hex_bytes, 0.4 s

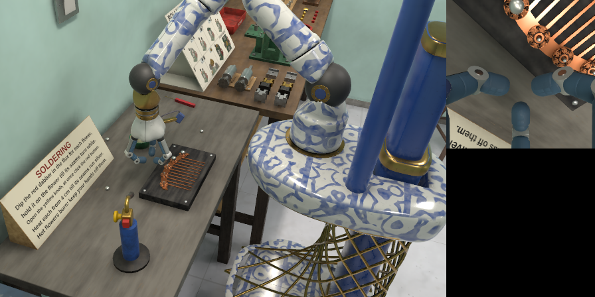R -151 765 923, 2 100 -1, -3 -1 -100, 23, tips 0 -20 133, 17 10 133, -17 10 133. Base. Camera 821, 4 61 79, 100 -6 0

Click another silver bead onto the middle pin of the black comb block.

421A618BE7FE7F1753D60800800800800800800800800800800800800
